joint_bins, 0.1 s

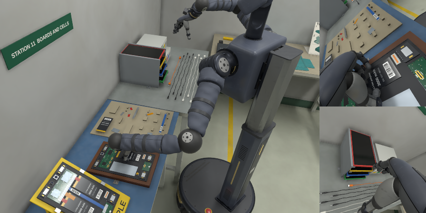R joints 109 27 -85 110 -106 93 -98, 504 -38 428, 0 0 -100, 100 0 0, 96, tips 15 -12 123, 21 106 124, 4 106 125, -13 107 122, -28 104 102. L joints -38 49 36 81 97 -77 -96, 241 557 21, -1 1 -100, -56 83 2, 34, tips 15 -14 111, 15 -79 112, 6 -45 63, -10 -42 57, -22 -42 52. Torso joints 738. Base. Camera -428 1020 957, 57 -55 -61, -67 -74 5

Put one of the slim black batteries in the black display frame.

128 128 128 128 128 128 128 255 128 128 128 128 128 128 128 128 128 128 128 128 128 128 128 128 128 128 128 128 128 128 99 128 129 129 128 127 128 128 129 131 128 129 130 128 129 130 128 128 128 128
